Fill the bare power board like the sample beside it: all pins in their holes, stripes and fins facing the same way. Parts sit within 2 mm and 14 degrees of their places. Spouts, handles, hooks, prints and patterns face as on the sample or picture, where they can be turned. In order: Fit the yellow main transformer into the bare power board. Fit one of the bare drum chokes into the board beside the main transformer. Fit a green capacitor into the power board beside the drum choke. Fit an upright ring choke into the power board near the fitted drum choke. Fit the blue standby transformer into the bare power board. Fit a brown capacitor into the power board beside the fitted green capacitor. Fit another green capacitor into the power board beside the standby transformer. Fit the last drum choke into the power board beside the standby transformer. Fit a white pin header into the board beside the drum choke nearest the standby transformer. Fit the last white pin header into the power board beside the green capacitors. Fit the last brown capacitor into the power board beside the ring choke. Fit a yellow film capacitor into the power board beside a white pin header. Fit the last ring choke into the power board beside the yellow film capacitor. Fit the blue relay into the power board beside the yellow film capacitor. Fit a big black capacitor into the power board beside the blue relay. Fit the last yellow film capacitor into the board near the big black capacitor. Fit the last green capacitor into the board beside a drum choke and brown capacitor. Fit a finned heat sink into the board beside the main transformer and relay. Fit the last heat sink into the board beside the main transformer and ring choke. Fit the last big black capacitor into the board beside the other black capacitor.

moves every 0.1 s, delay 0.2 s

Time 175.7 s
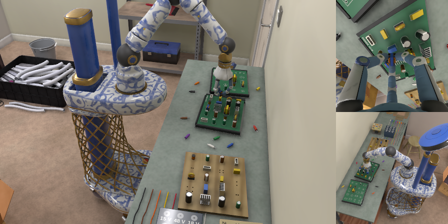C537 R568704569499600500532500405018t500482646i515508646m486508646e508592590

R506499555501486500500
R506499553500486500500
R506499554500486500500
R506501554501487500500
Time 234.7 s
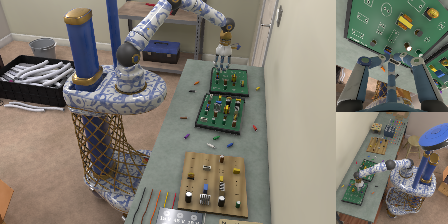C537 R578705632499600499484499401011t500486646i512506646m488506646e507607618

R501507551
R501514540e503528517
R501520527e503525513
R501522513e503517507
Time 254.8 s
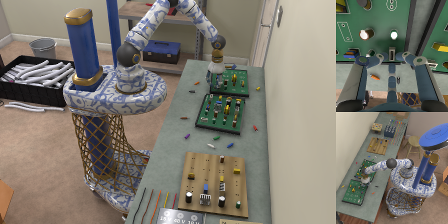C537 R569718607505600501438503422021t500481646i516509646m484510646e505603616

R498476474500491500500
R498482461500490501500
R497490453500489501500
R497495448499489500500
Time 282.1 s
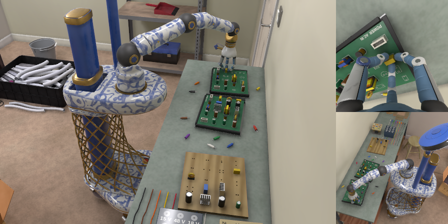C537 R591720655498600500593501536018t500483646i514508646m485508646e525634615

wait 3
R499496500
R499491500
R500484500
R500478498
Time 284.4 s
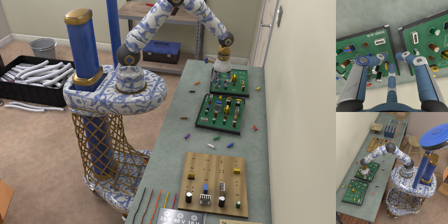C537 R570706585499600500586501551021t500482646i516509646m484509646e508590579

R483499443500497501500
R482499443499496501500
R483499443499496500500e493497480
R483499443500496500500
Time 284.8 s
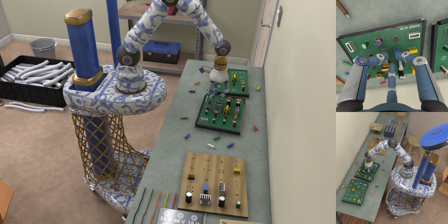C537 R562705561499600500583500556021t500482646i516509646m484509646e504586567

R483499443500497500500
R482499442500497500500
R482499443499496500500
R483499443499496500500
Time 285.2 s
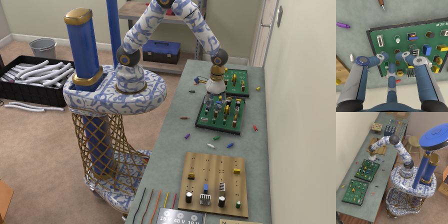C537 R555705537499600500580500560021t500482646i516509646m484509646e501585558

R483499443499497500500
R482499442500497500500
R483499443500496500500
R483499443499496500500
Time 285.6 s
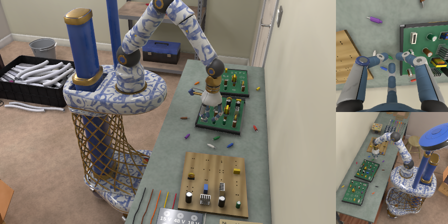C537 R548705513500600500577500564021t500482646i516509646m484509646e498587547

R483499443499496500500
R482499442499497500500
R483500443500497500500
R483501444500496500500
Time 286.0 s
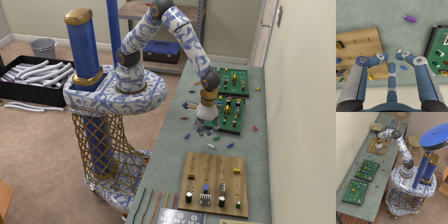C537 R540704489499600500573500569021t500482646i516509646m484509646e496591535

R483502446499496500500
R484503448499497500500
R487505456499497500500
R489508463499496499500
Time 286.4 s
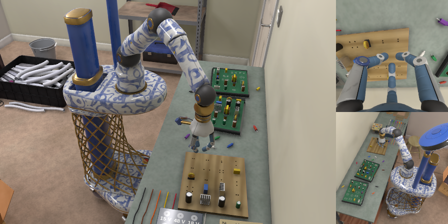C537 R533705465499600500569500572021t500482646i516509646m484509646e494599522

R493511475499496499500
R496512485499496500500
R498510494499497500500
R499507498500497500500
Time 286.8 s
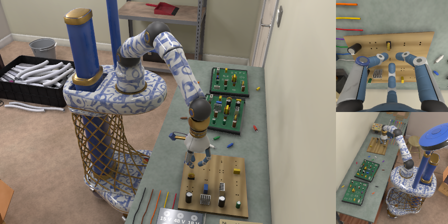C537 R528708449500600500565500576021t500482646i516509646m484509646e492607512

hold
R500501500
hold
hold
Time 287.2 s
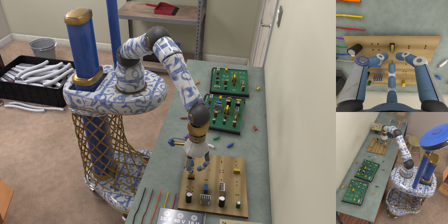C537 R528711448500600500562500578021t500482646i516509646m484509646e492610510

hold
R500504501e504501501
R500508501
R501512500
R500514500
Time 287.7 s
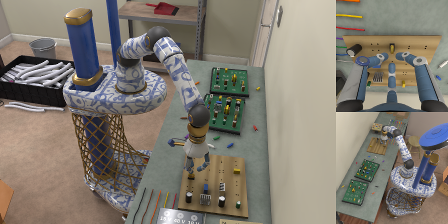C537 R527712448499600500562500578021t500482646i516509646m484509646e493610510

R500514500
R500513500
R500512500
R500510500
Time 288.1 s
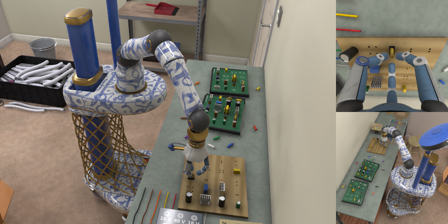C537 R528718448499600500562500578021t500482646i516509646m484509646e494612509

R500507500
R500505500
hold
hold
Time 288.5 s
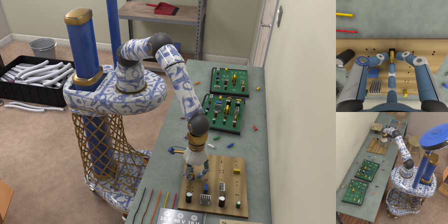C537 R528722448499600500562500578021t500482646i516509646m484509646e495615508

Rt500502500i498499500m502499500
Rt500505500i496498500m504498500
hold
Rt500505500i496498500m504498500
Rt500505500i496498500m504498500
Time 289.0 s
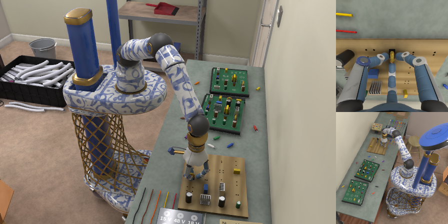C537 R528722448500600500562500578017t500484646i514508647m486508646e495615508

Rt500505500i496498500m504498500
Rt500501500i499499500m500499500
Rt500503498i495497497m504497497
Rt500506496i491494494m509495494
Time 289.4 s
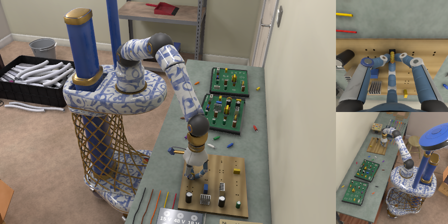C537 R528722448500600500562500578009t500489647i511507647m489507647e495615508

Rt500507496i491494494m510495494
hold
hold
R500497500m508496496
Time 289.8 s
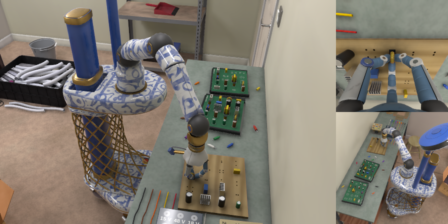C537 R528722448499600500562500578006t500490646i510506646m490506646e495615508

R500494500
R500490500
R500487500
R500481500
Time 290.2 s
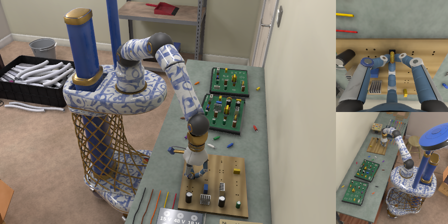C537 R528721448499600500562501578006t500490646i510506646m490506646e495614508

R500476500
R500475501
R500478501
R500487500
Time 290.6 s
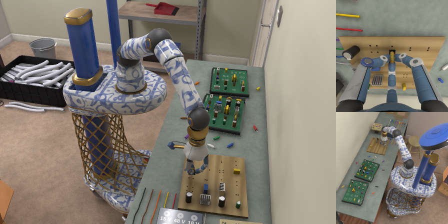C537 R528714448500600500562501578006t500490646i510506646m490506646e493611510

hold
hold
R500500500
B500501500
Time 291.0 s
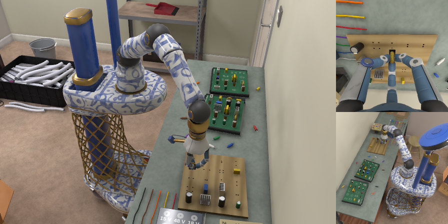C537 R528708448500600500562501578006t500490646i510506646m490506646e492608511

B500508500
B500521500
B500534500
B500540501
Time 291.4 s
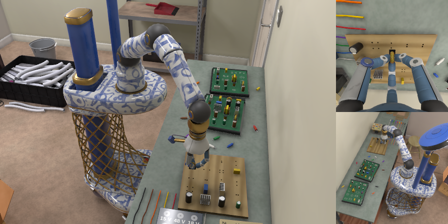C537 R528708449500600500562500578006t500490646i510506646m490506646e493608512

B500537501
B500526500
B500511500
R500500498500500499500
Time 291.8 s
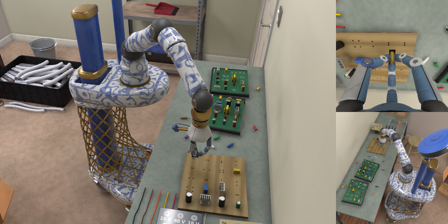C537 R531708464499600500562501579006t500490646i510506646m490506646e496608527

hold
hold
R500500501
hold
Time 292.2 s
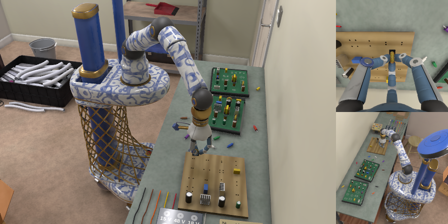C537 R532708466500600500562500579006t500490646i510506646m490506646e496608530

hold
R501500502
R504500510
R508499520
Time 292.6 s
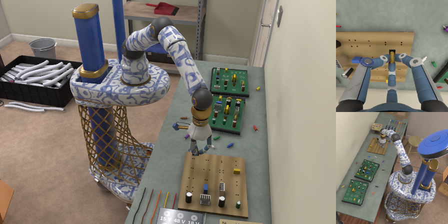C537 R532708466500600500562500579006t500490646i510506646m490506646e496608530

R512499532
R515500541
R519500548500500501500
R520499551
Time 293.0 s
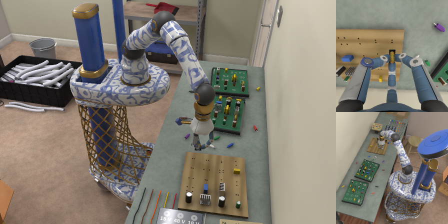C537 R535708474500600499562500579006t500490646i510506646m490506646e498604534

R520499552
R520499552
R520500552
R521500552
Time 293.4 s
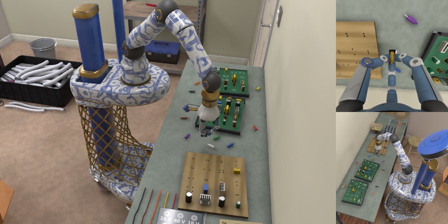C537 R544708497500600499562501579006t500490646i510506646m490506646e501596545

R520500553501501501500
R521500553
R520500552
R521499552
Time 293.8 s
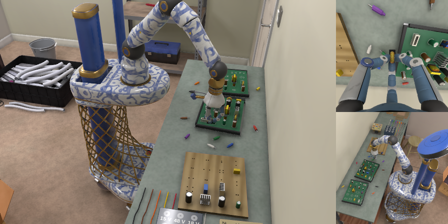C537 R553708519499600499563501578006t500490646i510506646m490506646e504592556

R520500553
R521500553
R520500552500500501500e511500527
R520500552e511502527
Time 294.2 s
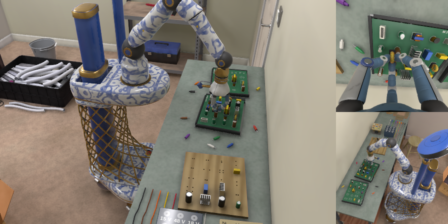C537 R562708542499600499563501578006t500490646i510506646m490506646e508590566

R521500553e511503525
R521500552
R521500551
R521500553
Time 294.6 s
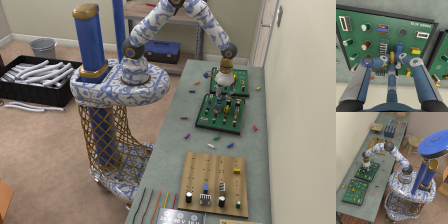C537 R570708564498600499563502578006t500490646i510506646m490506646e512590577

R521500553
R520500552
R520500552
R520500552500500500500
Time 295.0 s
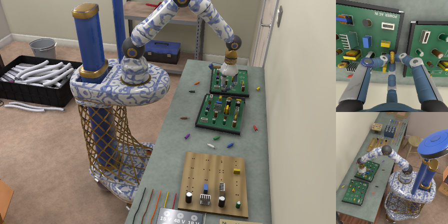C537 R579708586498600499563502578006t500490646i510506646m490506646e517593586

R521500553
R521500552
R520500552
R520500552500500500500
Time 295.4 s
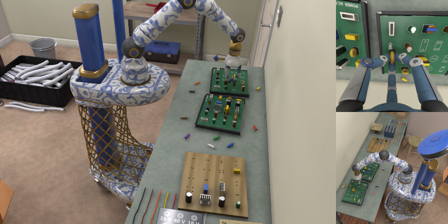C537 R588708608497600499563503578006t500490646i510506646m490506646e522599597

R521500552
R521500552
R520500552501500500500
R519501549t500507496i492496496m508495496
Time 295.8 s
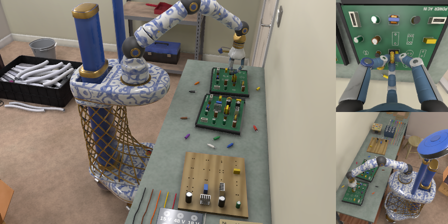C537 R596708630496600499563503578006t500490646i510506646m490506646e528608607

R516504541
R512509530
R507513515
R503516505
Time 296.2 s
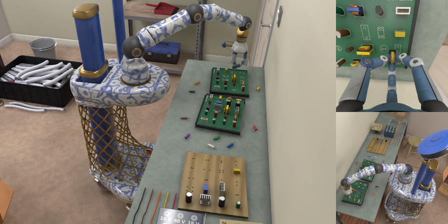C537 R603710648496600499563503578006t500490646i510506646m490506646e533624617

R501513500
R500508499
R500503499
hold
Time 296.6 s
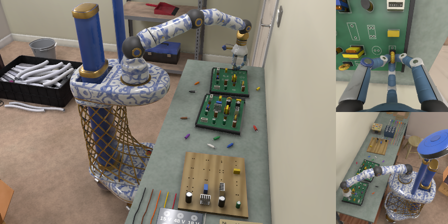C537 R605715651496600499563503578006t500490646i510506646m490506646e535631620

R500500500
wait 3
R500500500500501501500
R499501500500501503500
R499503499500501504500
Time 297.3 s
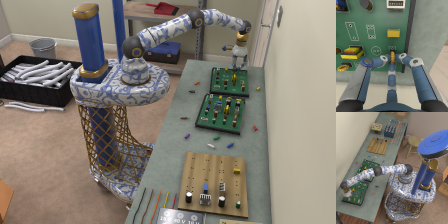C537 R605716651496600500563503578006t500490646i510506646m490506646e535631620

R500504499500501505500
R500504500500501504500i492494496m508496496
R500504500
R499504500
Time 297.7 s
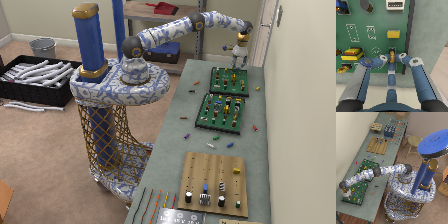C537 R604717651491600500564506577006t500490646i510506646m490506646e537637620

R500505500
R500506500
R500499500
hold
